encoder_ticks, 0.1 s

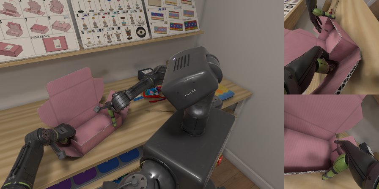R joints 89 27 -94 115 48 -102 110, 478 -92 815, 8 -3 -100, 90 -42 9, 96, tips 14 -13 123, 24 128 112, 4 139 114, -15 129 112, -31 105 102. L joints 73 48 -79 92 104 -45 -62, 546 128 779, 36 -12 -93, -2 99 -14, 0, tips 13 -41 124, 21 -53 126, 5 -54 125, -12 -56 121, -36 -73 111. Torso joints 265. Base. Camera -79 387 1466, 49 -66 -57, -80 -61 2
3064,2360,981,3361,2599,885,3303,96,14,-13,123,24,128,112,4,139,114,-15,129,112,-31,105,102,2879,2591,1152,3091,3231,1535,1340,0,13,-41,124,21,-53,126,5,-54,125,-12,-56,121,-36,-73,111,265,0,0,2048

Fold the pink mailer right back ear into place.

3063,2359,981,3360,2598,885,3303,96,16,-12,123,24,127,113,6,140,114,-15,129,112,-32,108,99,2876,2589,1150,3084,3232,1534,1338,0,17,-58,116,20,-44,122,4,-49,123,-13,-54,121,-36,-73,111,265,0,0,2048
